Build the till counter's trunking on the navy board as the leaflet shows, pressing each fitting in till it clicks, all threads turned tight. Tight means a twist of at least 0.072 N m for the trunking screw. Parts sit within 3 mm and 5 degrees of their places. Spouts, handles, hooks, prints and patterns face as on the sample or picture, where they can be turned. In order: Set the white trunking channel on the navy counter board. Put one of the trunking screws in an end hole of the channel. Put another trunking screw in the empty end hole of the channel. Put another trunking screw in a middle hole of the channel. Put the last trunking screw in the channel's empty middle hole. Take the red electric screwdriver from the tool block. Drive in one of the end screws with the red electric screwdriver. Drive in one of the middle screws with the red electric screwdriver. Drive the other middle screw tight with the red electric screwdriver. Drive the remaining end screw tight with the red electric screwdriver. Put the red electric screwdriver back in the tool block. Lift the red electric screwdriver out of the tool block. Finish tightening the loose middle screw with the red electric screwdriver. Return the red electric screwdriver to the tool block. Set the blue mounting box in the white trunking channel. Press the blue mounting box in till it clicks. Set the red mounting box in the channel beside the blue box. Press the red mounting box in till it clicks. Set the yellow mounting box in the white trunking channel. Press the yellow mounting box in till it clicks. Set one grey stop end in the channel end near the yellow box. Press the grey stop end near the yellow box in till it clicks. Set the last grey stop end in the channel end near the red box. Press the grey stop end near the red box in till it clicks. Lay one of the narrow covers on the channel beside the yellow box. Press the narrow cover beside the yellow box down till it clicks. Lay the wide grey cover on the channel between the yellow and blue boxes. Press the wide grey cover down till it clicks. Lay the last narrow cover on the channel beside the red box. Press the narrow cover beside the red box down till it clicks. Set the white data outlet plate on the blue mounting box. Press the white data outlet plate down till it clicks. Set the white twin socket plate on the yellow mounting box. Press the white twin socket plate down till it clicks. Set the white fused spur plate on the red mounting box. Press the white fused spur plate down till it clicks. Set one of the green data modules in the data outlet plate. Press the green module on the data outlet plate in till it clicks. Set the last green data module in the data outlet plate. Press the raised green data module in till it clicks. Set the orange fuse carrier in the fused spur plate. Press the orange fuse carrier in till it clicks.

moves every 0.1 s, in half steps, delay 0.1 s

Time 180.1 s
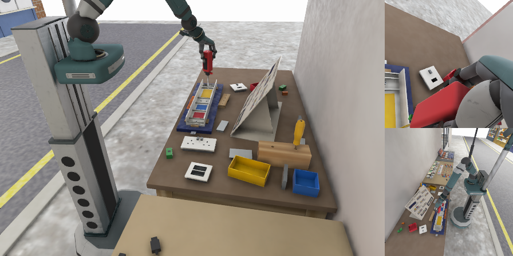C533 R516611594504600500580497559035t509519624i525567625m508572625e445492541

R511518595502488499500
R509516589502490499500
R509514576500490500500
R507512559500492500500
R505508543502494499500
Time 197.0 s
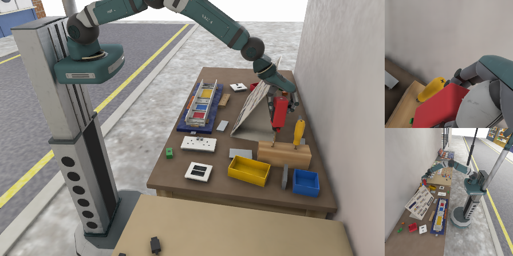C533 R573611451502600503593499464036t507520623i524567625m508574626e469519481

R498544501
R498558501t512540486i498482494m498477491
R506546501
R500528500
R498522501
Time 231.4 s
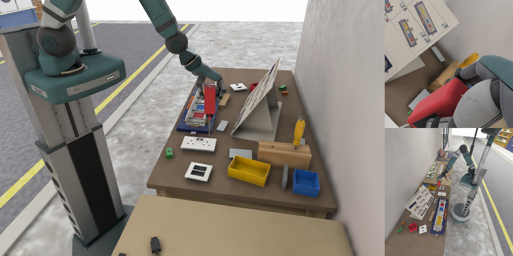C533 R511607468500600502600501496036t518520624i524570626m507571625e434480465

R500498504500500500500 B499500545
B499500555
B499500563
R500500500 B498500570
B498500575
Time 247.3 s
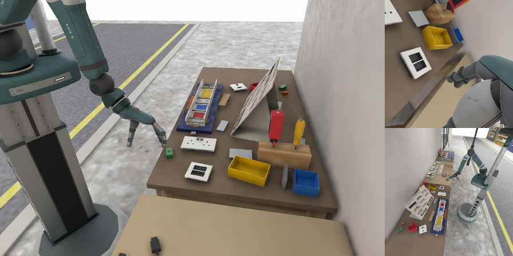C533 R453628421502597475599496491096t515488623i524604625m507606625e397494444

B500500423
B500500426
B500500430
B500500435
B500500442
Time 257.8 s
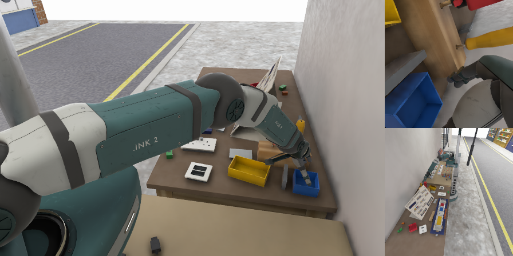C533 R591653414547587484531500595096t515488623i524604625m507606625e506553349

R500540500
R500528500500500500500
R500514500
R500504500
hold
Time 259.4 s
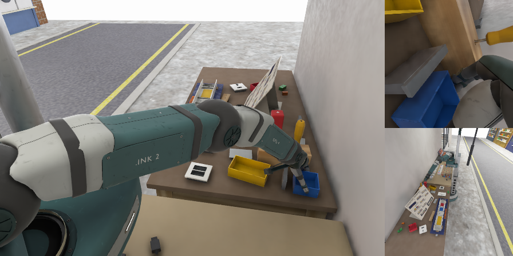C533 R592662414546587484532500595087t516494624i523599626m507593625e505563348

Rm500499500
Rt500507501i500503499m500499500
Rt500511502i500501500m500497500
Rt500514502i500499501m500495500
Rt499511501m500494499
Ri500498501m500492500
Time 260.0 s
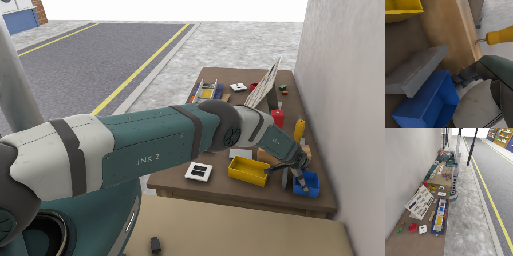C533 R592662414546587484532500595083t516498625i523600626m507593626e505563348

hold
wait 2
R500482500
R501466498
R501452498
R498452499
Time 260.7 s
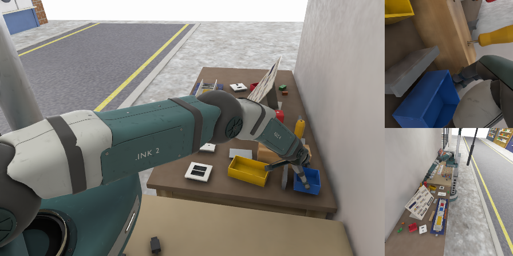C533 R592658413546587484532500595083t515498625i523599626m507593626e506559349

R500468500
hold
hold
hold
R492482494
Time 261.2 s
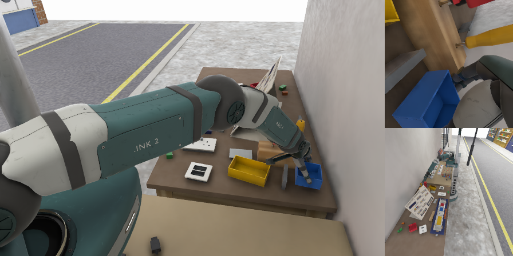C533 R592652414546587484532500595083t515498625i523599626m507593626e506552349

R486462488
R479438485
R472426479
R471420477
R473426478
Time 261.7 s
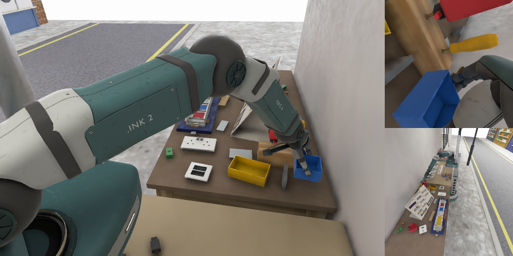C533 R587639410546587485532500595083t515498625i523599626m507593626e505535348

R478438482
R483452485
R491472491
hold
hold
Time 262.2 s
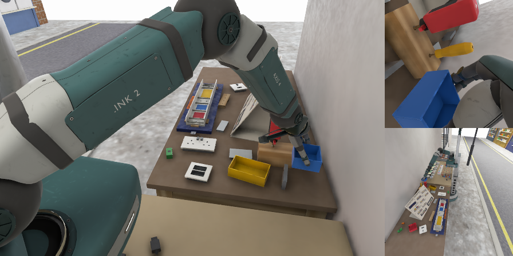C533 R582626406546587485532500595083t515498625i523599626m507593626e501519346

hold
hold
B497500496
B492500490
B486500483
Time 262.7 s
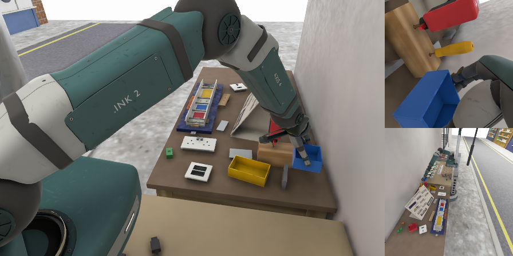C533 R582627405546587484533500595083t515498625i523599626m507593626e501519345

B480500476
R499498497 B474501469
B468501462
B463501457
B458502452
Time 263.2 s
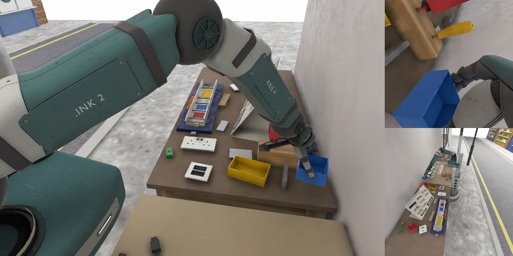C533 R581627391544587479543500590083t515498625i523599626m507593626e494519341

R498498499 B454502444
B450503439
B446503435
R500500498 B441504430
B438504427
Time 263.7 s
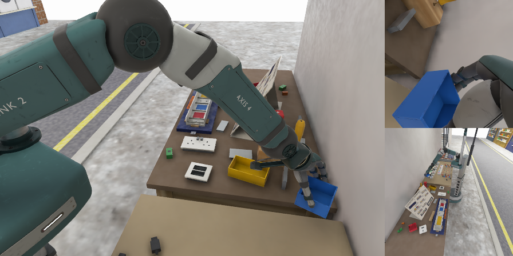C533 R572626364538587470562500578083t515498625i523599626m507593626e478519335

B436505424
B435505421
B432505418
B431505419
B429506416
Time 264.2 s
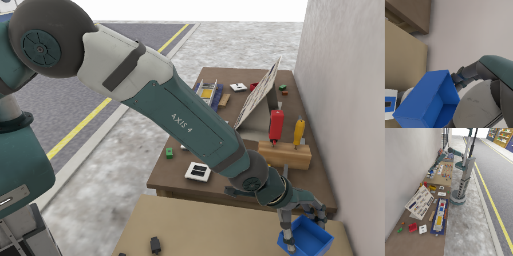C533 R552627332527587460582500557083t515498625i523599626m507593626e454519332

B430506415
B430506416
B432506419
B432506419
B433506422
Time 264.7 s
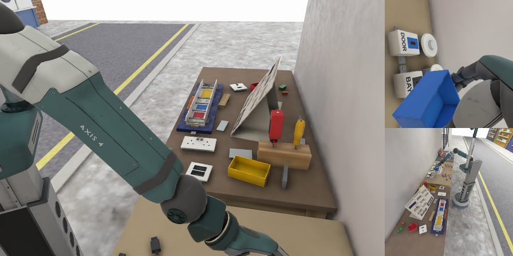C533 R521626306513587453596500527083t515498625i523599626m507593626e428519337

Rt500508501i501499500m499492499 B436505425
B439505429
B442505431
B445504436
B449504442
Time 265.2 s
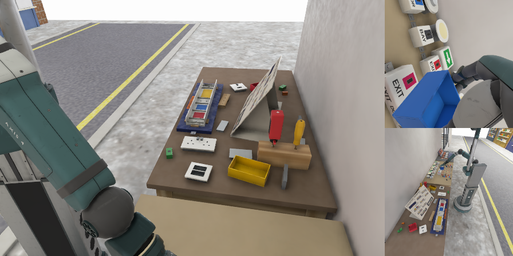C533 R488626292500587451600500499082t516498625i524598626m506593625e407519349

R501500501 B454503447
B459503454
B463502460
B469502467
B474501473
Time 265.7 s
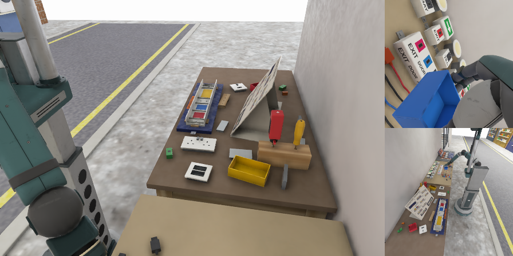C533 R464626289490587452598500480082t516498625i524598626m506593625e395519360

R501500498 B480501481
B485501487
R502500501 B491501492
hold
hold
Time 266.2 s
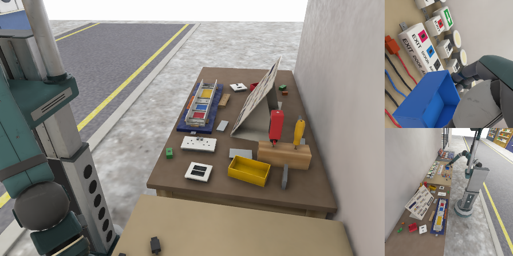C533 R457626290487587453597500474082t516498625i524598626m506593625e391519367

hold
hold
hold
hold
Rt498508501i499500500
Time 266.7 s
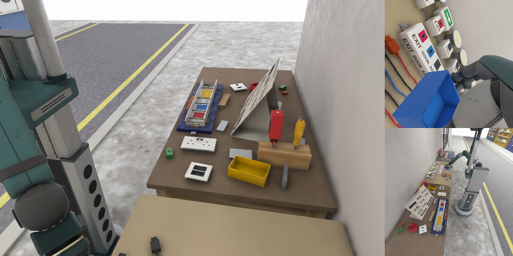C533 R457627290487587453597500474082t516498625i524598626m506593625e391519367

hold
Rt498510501m500492500
hold
B500500500
B497500500
B493500500
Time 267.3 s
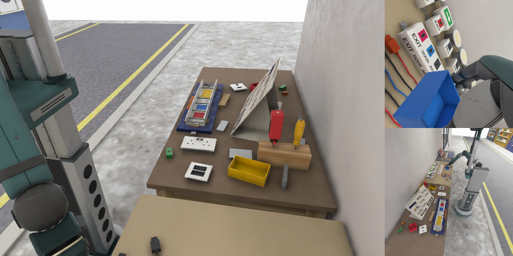C533 R456627289487587453596500474082t515498625i523598626m506593626e391519366

B488500502
B483500505
B479500506
B474500507
B470499508
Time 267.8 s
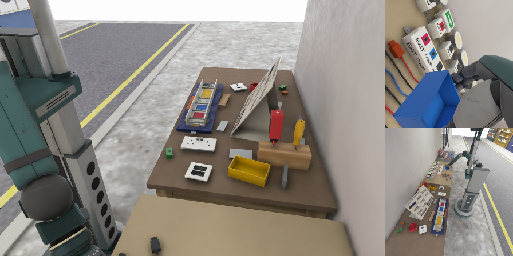C533 R457627295487587453596500473082t515499625i523598626m506593626e392519373

B465499509
B461499509
B457499508
B453498508
B449498507
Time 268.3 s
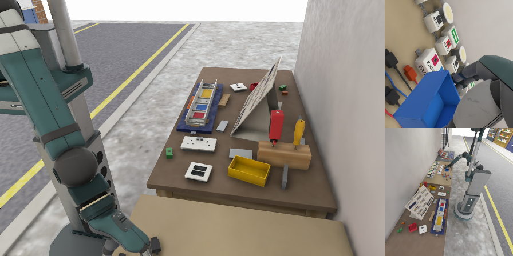C533 R462627315487587453596500474082t515499625i523598626m506593626e397519392

Rt500509501 B446498504
B443499503
B439499502
B436499503
B435498503
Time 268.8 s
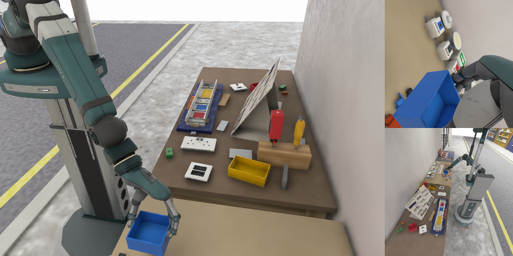C533 R471627346488588453597500475082t515498625i523598626m506593626e404519422

B432499502
B429499499
B428499500
B427499501
B426499501
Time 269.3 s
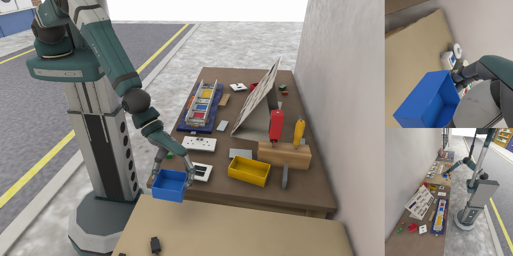C533 R480627384489587453597500476082t515499625i523598626m506593626e412519459

B424499501
B424499501
B424500501
B425500501
B424499502
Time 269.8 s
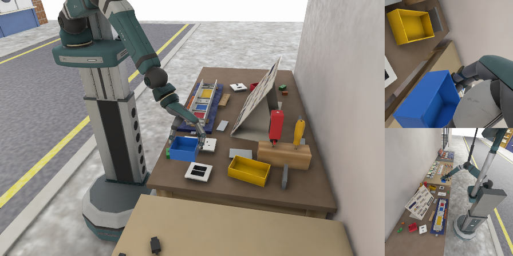C533 R489626425489587453597500477082t515499625i523598626m506593626e420519499

B425499503
B426500502
B427500501
B429500502
B431500503
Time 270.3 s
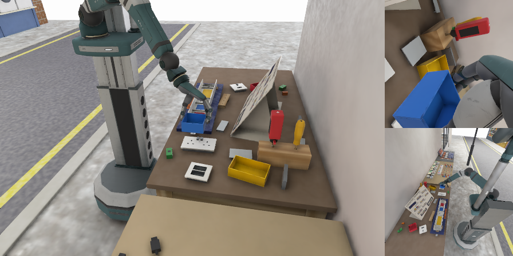C533 R498627469489587453598500478082t515499625i523598626m506593626e430519547

B433500503
B435500503
B438500503
B441500503
B443500502
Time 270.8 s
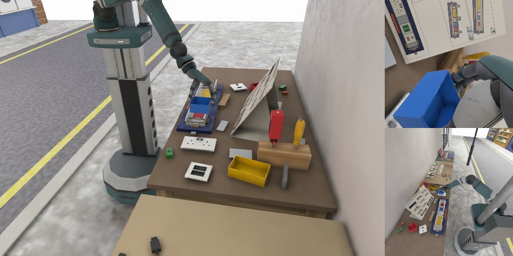C533 R504626502490587452598500479082t515499625i523598626m506593626e435519575

B447500502
B451500502
B455500502
B459500502
B463500501
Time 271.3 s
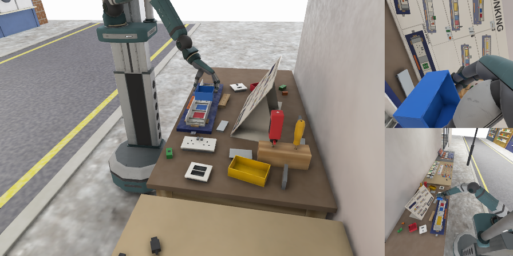C533 R510626531490587452598500480082t515499625i523598626m506593626e440519603

B467500501
Rt501509501i500499501m501491500 B471500501
B476500501
B480500501
B485500501
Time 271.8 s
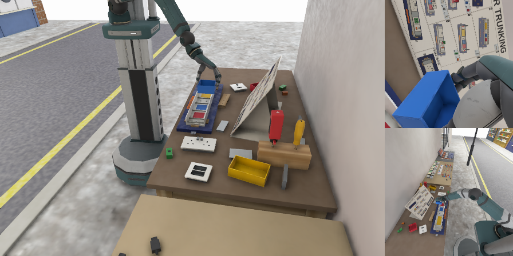C533 R513626548490587452598500480082t516498625i523598627m507593626e443519620

B490500501
B495500501
hold
hold
R491520506
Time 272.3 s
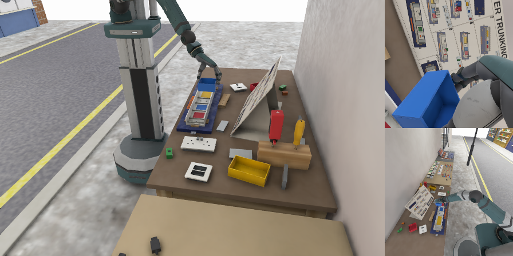C533 R514627553490587452598500480082t516498625i523598627m507593626e444519625

R482540517
R474558521
R470566523
R472560520
R480544515
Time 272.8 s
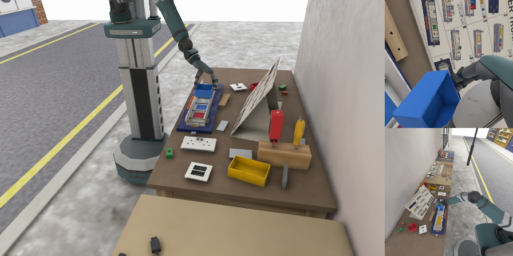C533 R509638557490587452598500480082t516498625i523598627m507593626e444523624

R488524511500500500500
hold
R500500500
R498500499
R498500499
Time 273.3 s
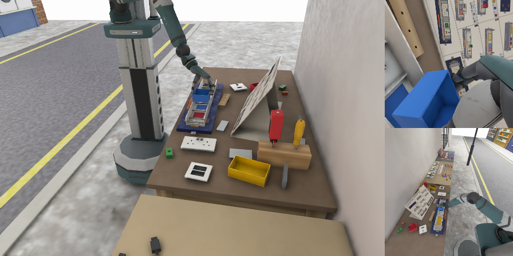C533 R507644559490587452598500480082t516498625i523598627m507593626e445526623

R498502499t498509500
R500506500
R500508500
R500510500499498502500
R497510501
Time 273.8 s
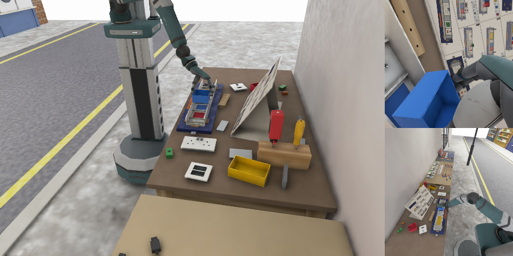C533 R506645559490587452598500480082t515498624i523598627m507592626e445527623

R499508502500500500500
R500508500
R500508500t500510501
hold
hold
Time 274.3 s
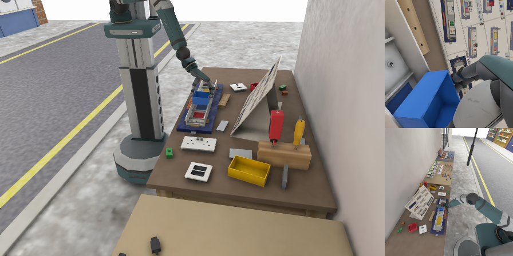C533 R506648559490587452598501481082t515498624i523598627m507592626e446529623

hold
hold
R500508500
R500516500
R502520501
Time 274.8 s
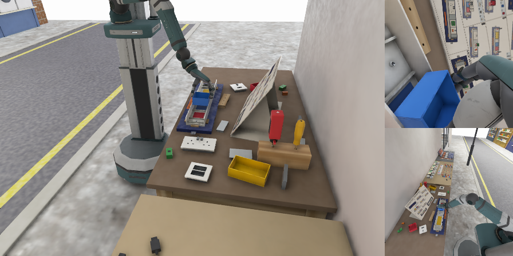C533 R506650559490587452598501481082t515498624i523598627m507592626e446531622

R502516501
R499510502
Rt501510501
hold
hold
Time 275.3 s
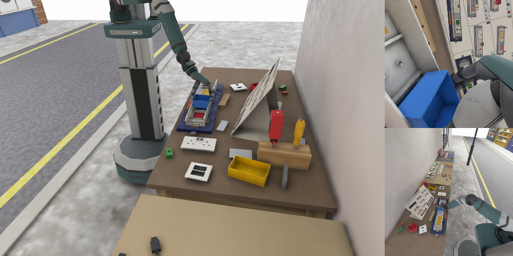C533 R506653559490587452598501481082t516498624i523598627m507592626e446533622

Rt500505501i500499500m500496500
Rt499500500i500499500m500500501
Rt499498500i500502499m500502500
Rt499496500i500503499m500504500
hold
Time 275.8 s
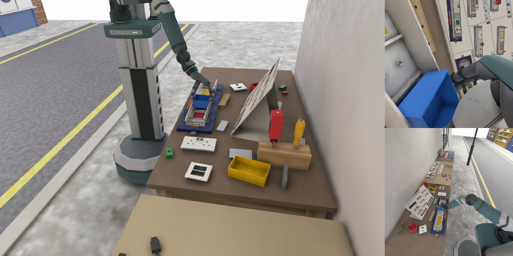C533 R506652559490587452598501481086t516496624i523598626m507594626e446533622

Rt500496500i500501500m500506500
Rt500498500i500499500m500504499
Ri500499500
Rt500501500i500500499
Ri501501500m499501500
hold
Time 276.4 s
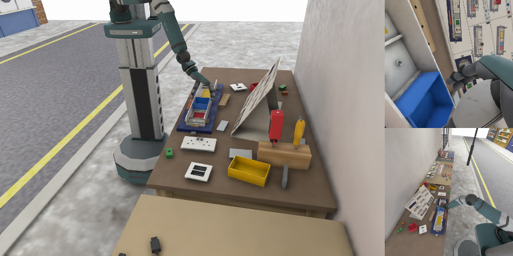C533 R506652559490587452598501481093t515492624i523599625m507600625e446533622

Ri500501500
hold
R500492500t500513501i500489500m500489500
R500480500t500513500
R501478498501502498500t500512500i500490500m500489500
R502488497505508496500t500499500i500501500m500499500
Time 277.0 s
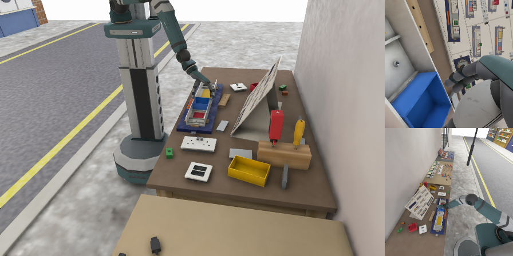C533 R507650559490587452598500481075t515502625i524591626m506592626e446531622

R506496492510512492500t500505500i500497500m500495500
R507500490513516492500t500503500
R507502490513516492500t500503500i500498500
R508500491511516491500t500499500i500501500m500499500
R508500491511516491500t500504500i500499500m500498500
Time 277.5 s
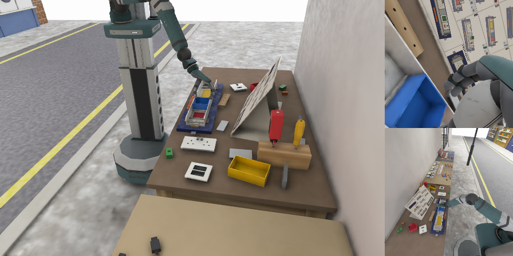C533 R508649557491591461595497470064t516508625i524587626m506585626e446531622

R507500490511516491500t500501500i500498500m501500500
R507500490511516491500t500502500i500500499m500498500
R507498490511516491500t500499500i500499500m500501500
R507498490511516491500i500499500
R507500490511516491500
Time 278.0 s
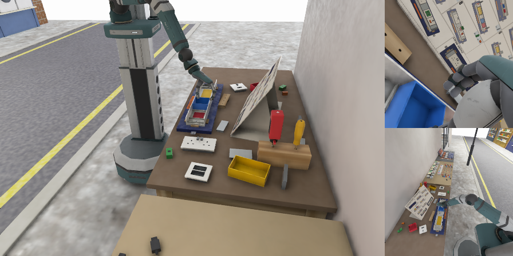C533 R510649555494596472589493455061t516509625i524587625m506584626e445534621

R507500490510516492500
R507500490512516493500
R507502490511516491500
R507506490511516491500
R504520493507512493500
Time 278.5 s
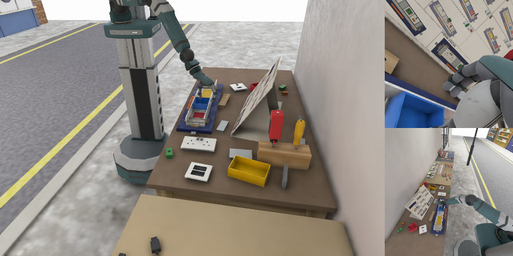C533 R512650553498599483581492442062t516509625i524585626m506585626e445537620

R502542497
R500550500501502498500
R500542500
R500530500500500500500
R500520500
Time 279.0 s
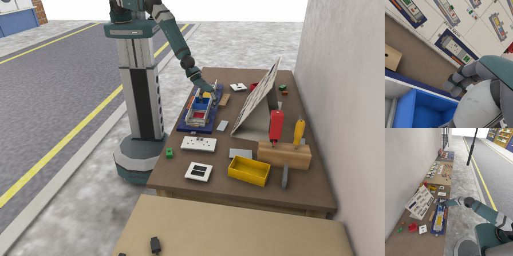C533 R513660552500599487577491437062t516509625i524585626m506585626e446548619

R499514502
R499518502
R499522502
R499526502
hold
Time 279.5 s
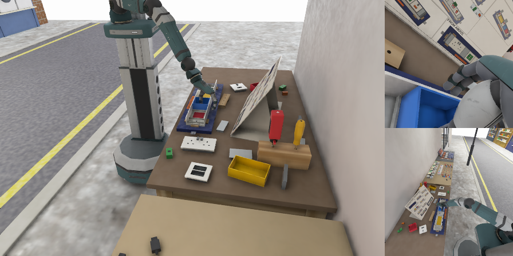C533 R514661552500599487577492437063t515508624i524585626m506585626e446549619

R496526502t500501500
hold
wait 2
R499530502
R499534502
R498540503t500501501
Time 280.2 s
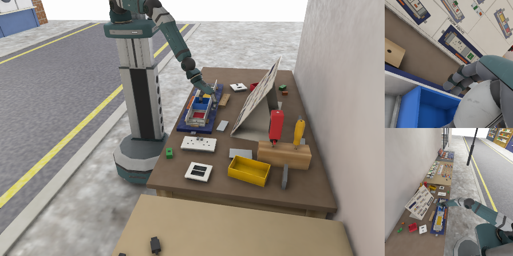C533 R513661552499599488577493436063t515508624i524585626m506585626e446550619

R498544503
Rt500502501
Rt500503501
hold
hold
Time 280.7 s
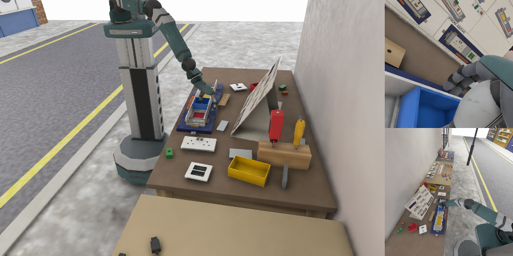C533 R514661552499599489577494436064t515507624i524585626m506585626e446551619

R495524504
R497500505
R498466506t500501501
R494430513493498496500t499494501i500506500m500506500
R483420537496494499500t500481500i500517500m500518500
